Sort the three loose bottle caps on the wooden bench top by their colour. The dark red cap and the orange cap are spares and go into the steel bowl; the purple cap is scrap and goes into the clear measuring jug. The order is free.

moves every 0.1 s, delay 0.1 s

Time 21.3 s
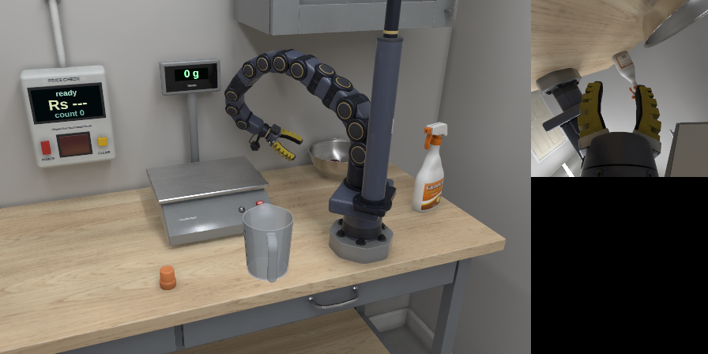C525 R520639608587549492537446575046e492574591

R464497461
R464496461500499502500
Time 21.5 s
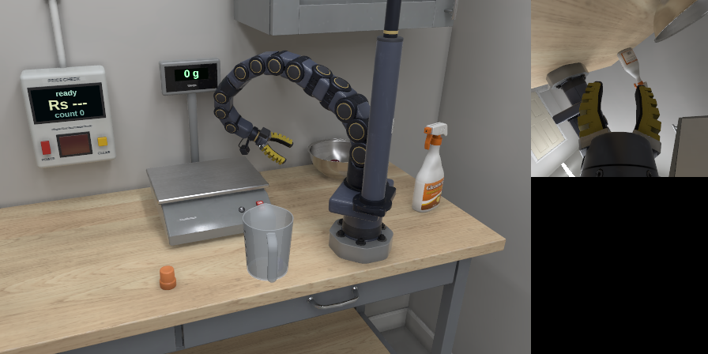C525 R514638601587549493536446576046e489574587

R466496461500499504500
R467496459500499505500
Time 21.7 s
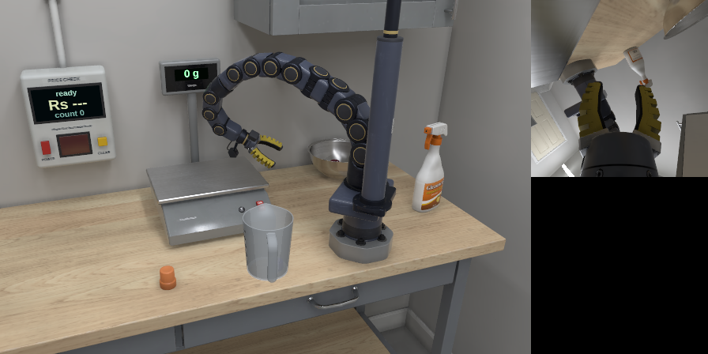C525 R506637593586551494537447576046e484573580

R468497458501500506500
R469497457502500508500
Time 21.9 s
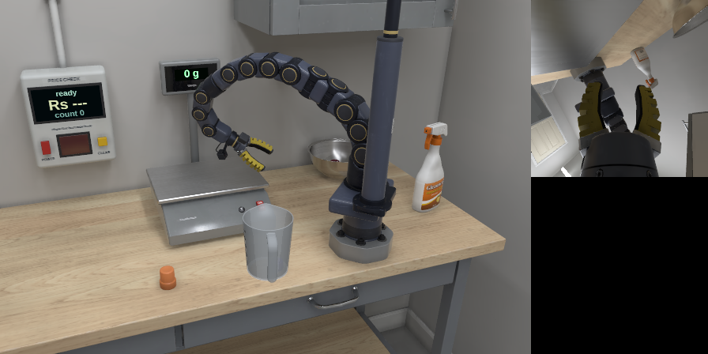C525 R499637583584554495538448576046e481572573

R470498456502500510500
R472499454502501512500
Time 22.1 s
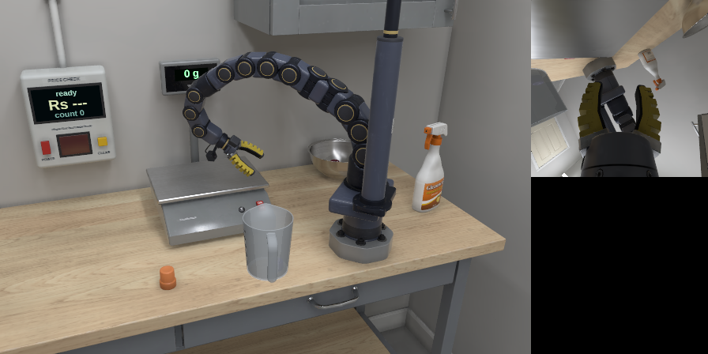C525 R492636574580560496541449576046e479570565

R474500453502501513522
R476501454502501513500
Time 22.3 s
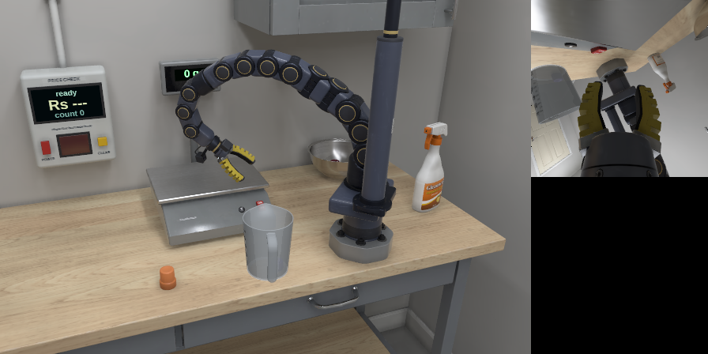C525 R486636563574567497546452575048e478567557

R477503453502502514500
R477505452502502515500
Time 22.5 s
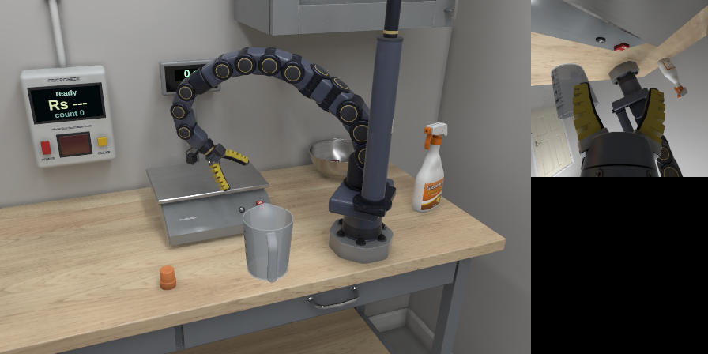C525 R480636553567574497552456573069e478564550

R477507453502502517500
R476509454501501517500
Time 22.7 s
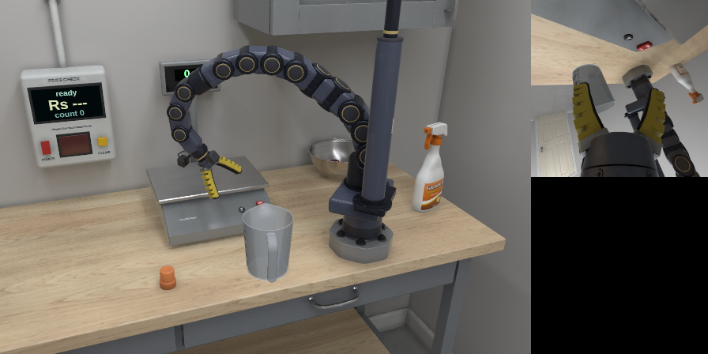C525 R474638539555584498559463572069e479561538

R475510455501501517500
R474511455500501518500
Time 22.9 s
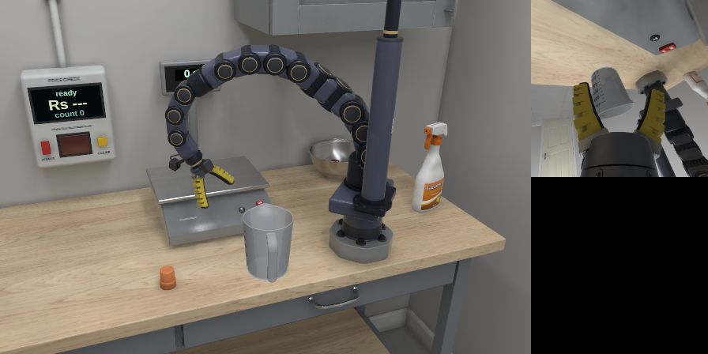C525 R470640532546589498563469571069e479560534

R473511456500501518500
R472511456500500517500
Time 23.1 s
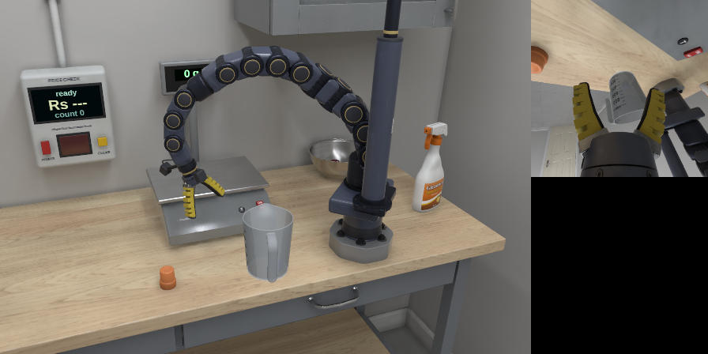C525 R462643519531595498568480571069e481561523

R472511456500500517500
R472512459501500516500
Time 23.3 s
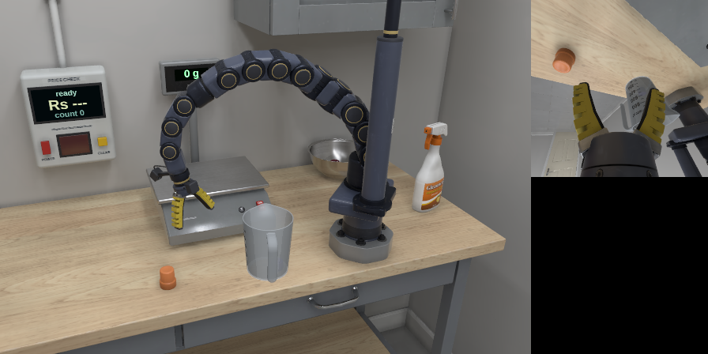C525 R458645512522598498569486571069e481561519

R474514461501500514500
R480516468501500510500
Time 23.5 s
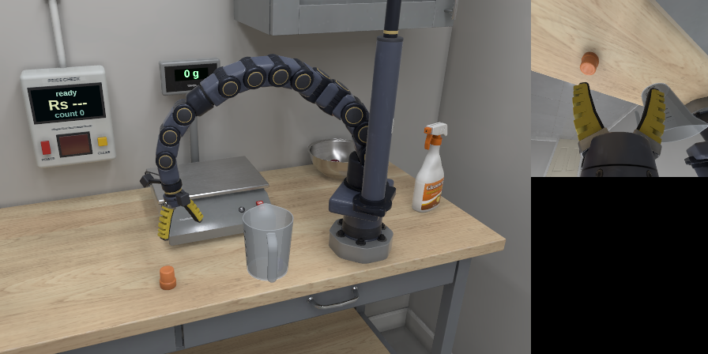C525 R450648500508600499571495570069e481566510

R486517476501499507500
R490513484500499505500
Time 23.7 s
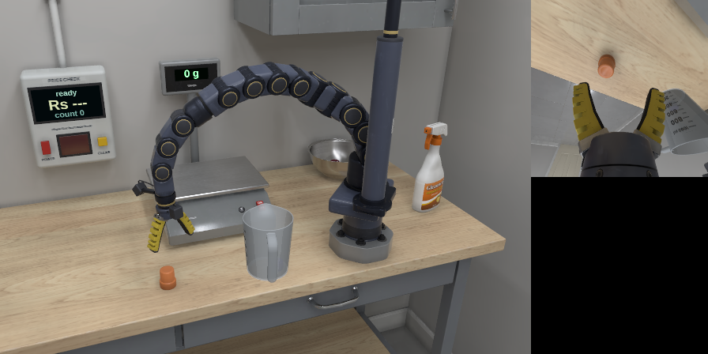C525 R447652494503600500571498571069e480570506

R495509491500500503500
R498505496
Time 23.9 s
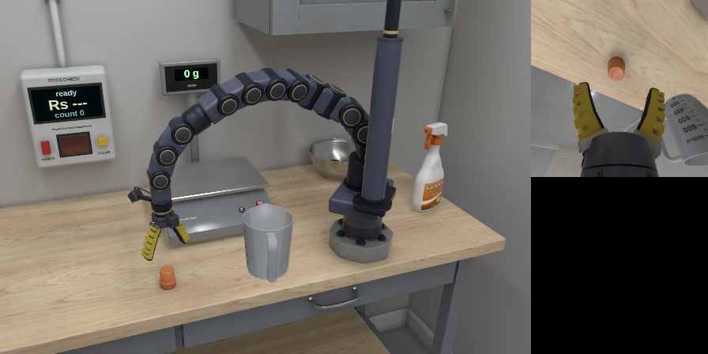C525 R446653492501600500570500571069e480571505

hold
hold
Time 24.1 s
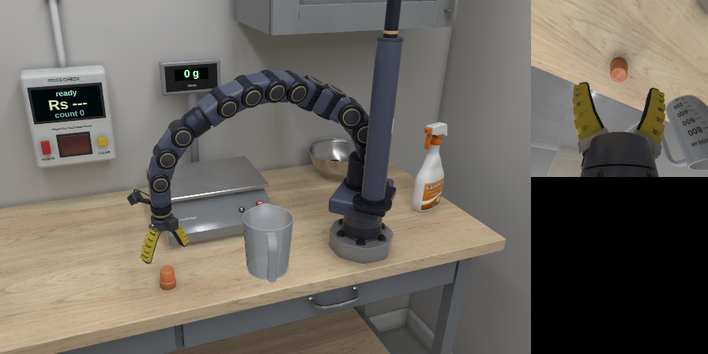C525 R445654492500600500571500571069e480572505

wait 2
R500512500
R499525500
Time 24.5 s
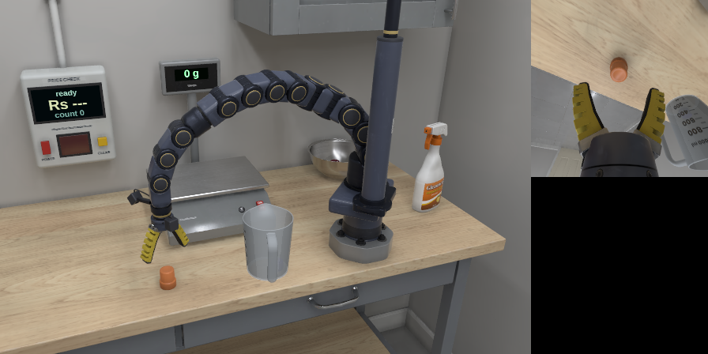C525 R445654492500600500571500571069e480572505

R499530500
R499529500
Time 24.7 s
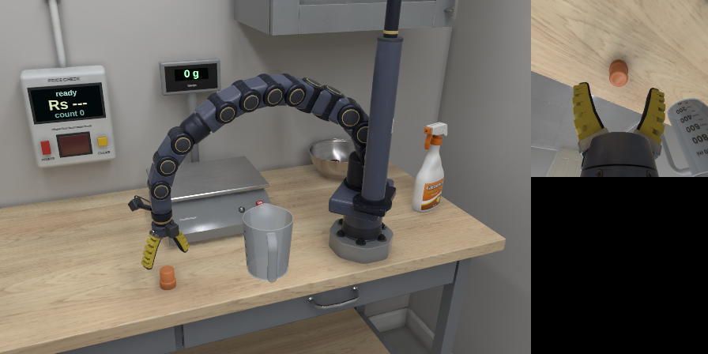C525 R445660492500600500571500571069e479577505

R500524500
R499516500
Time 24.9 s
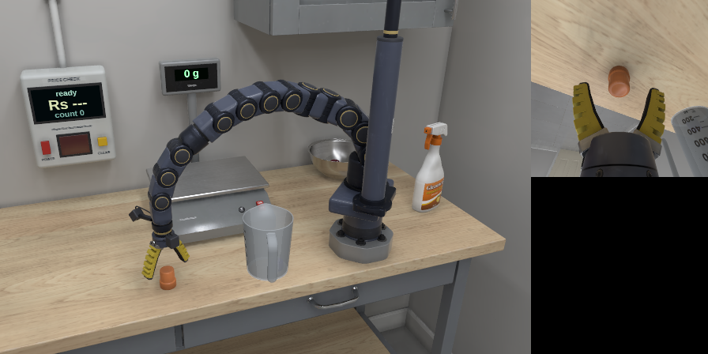C525 R445668492500600500571500571069e477584505

R500509500
hold
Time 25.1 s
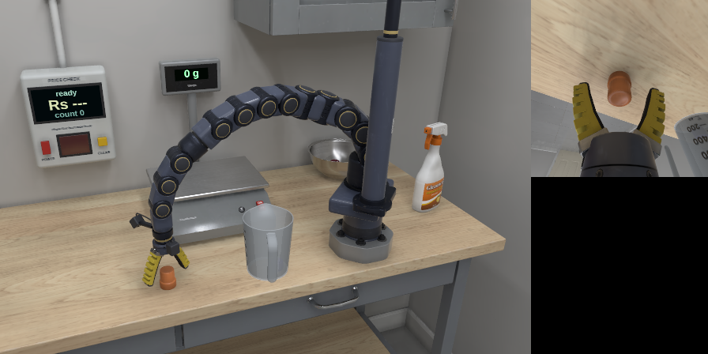C525 R445671492500600500571500571069e476586505

hold
R500500499500500500460
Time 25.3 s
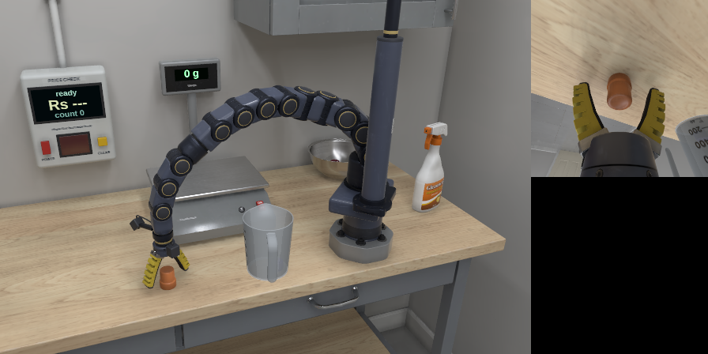C525 R445671492500600500571500571069e476586505

R500500499500500500460
R500500500500500500460
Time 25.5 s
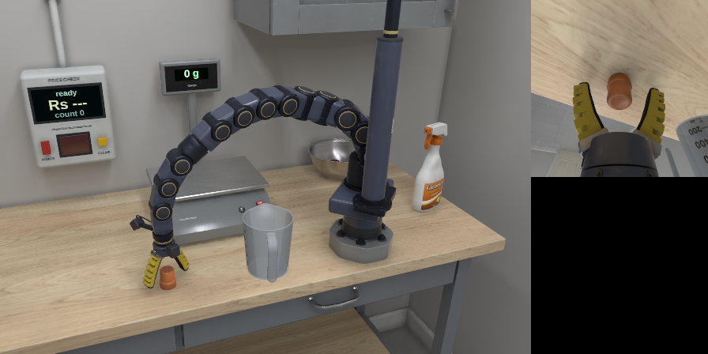C525 R445671492500600500571500571064e476586505

R500500500500500500460
R500500500500500500490
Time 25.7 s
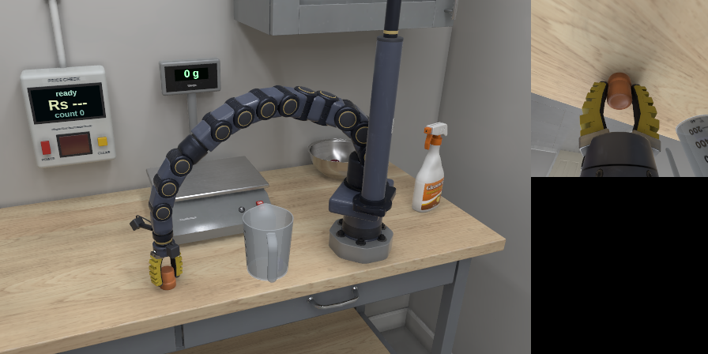C525 R445671492500600500571500571032e476586505

R500501500500499500490
R500501500500500500490
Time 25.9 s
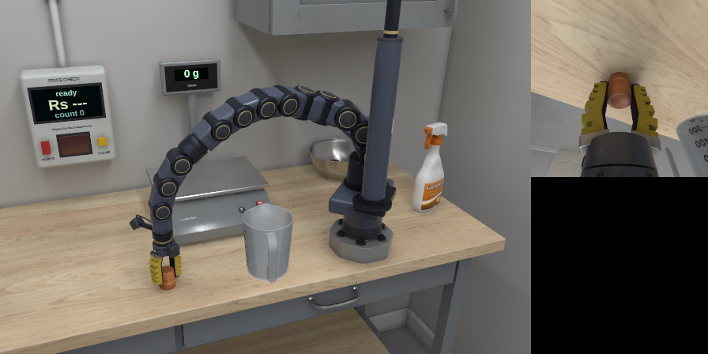C525 R445671492500600500571500571030e476586505

R501501500500500500490
R501501500500500500490
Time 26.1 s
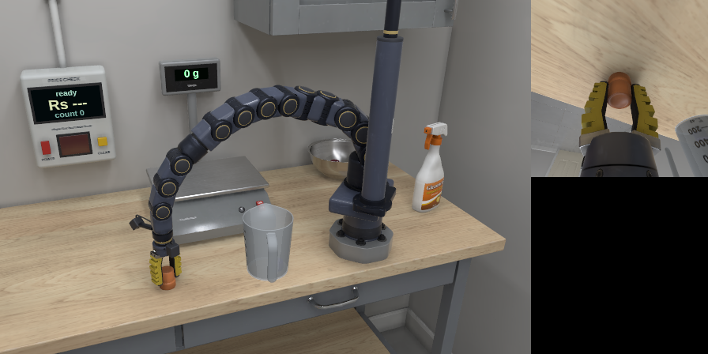C525 R445670492500600500571500571030e476586505

R500501500500500500490
R500501500500500500490
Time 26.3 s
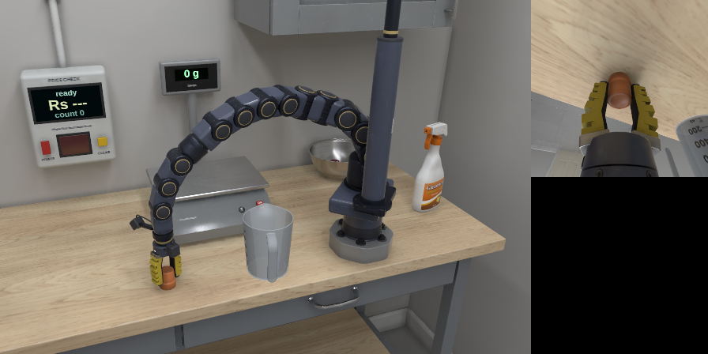C525 R445670492500600500571501571029e476586505

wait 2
R501489502500500499500
R503476505500500498500
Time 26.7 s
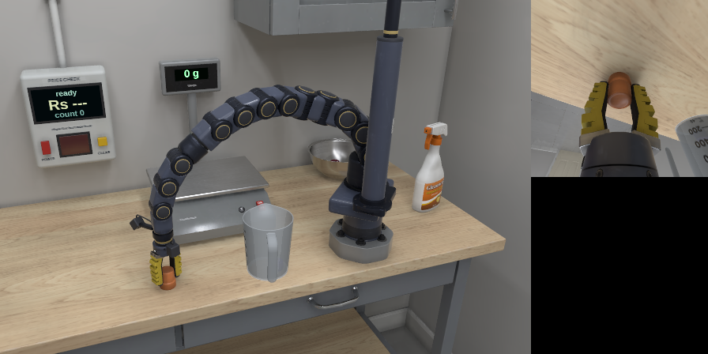C525 R445670492500600500571500571029e477584505

R507466513500499495500
R512461523500499491500
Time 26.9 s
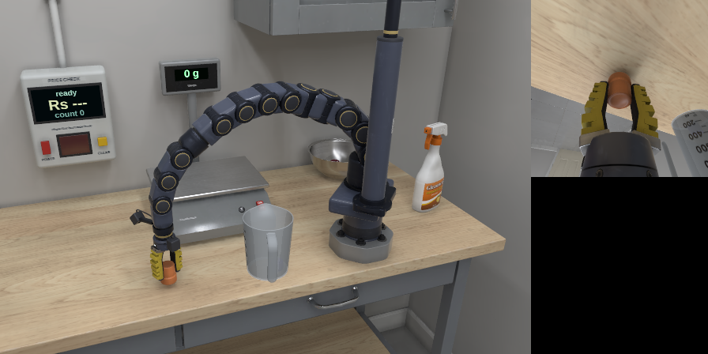C525 R446666493501600499571500571029e477581506

R518467533499499487500
R523475540498498484500
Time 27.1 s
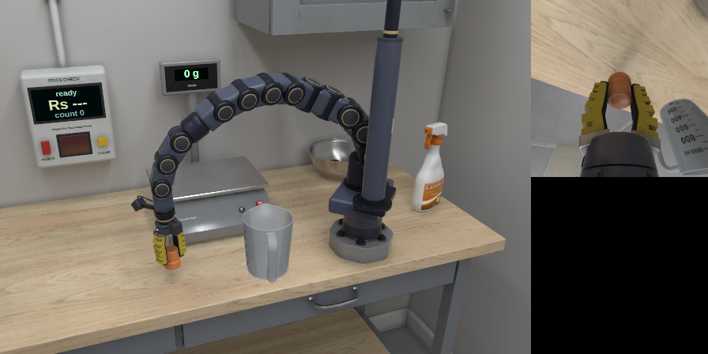C525 R448657497507600499570496571029e478574509

R525482544498498483500
R525485546498498482500
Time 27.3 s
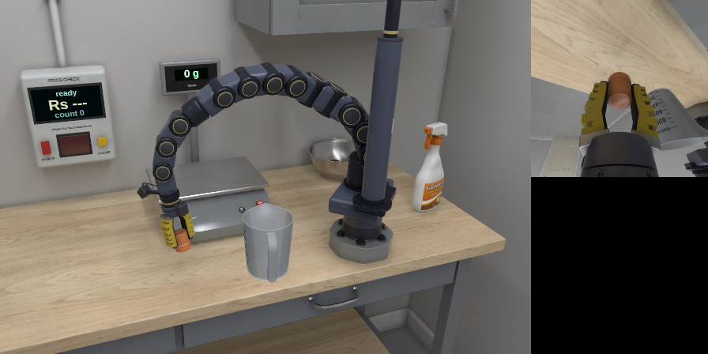C525 R455651509522598498567487573029e478567518

R525487547497499482500
R525488547497499482500
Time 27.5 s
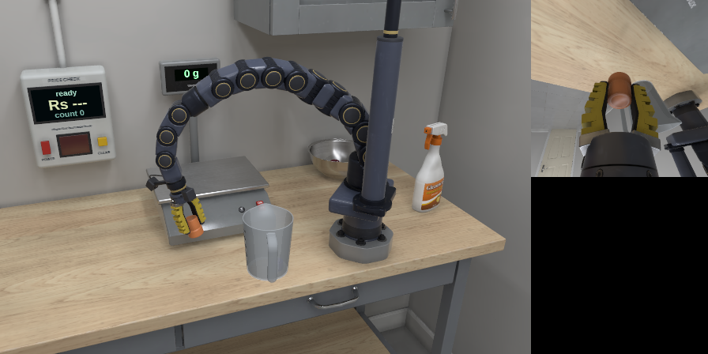C525 R460648519534594496564479574029e477566527

R525489547497499483500
R525490547497499484500
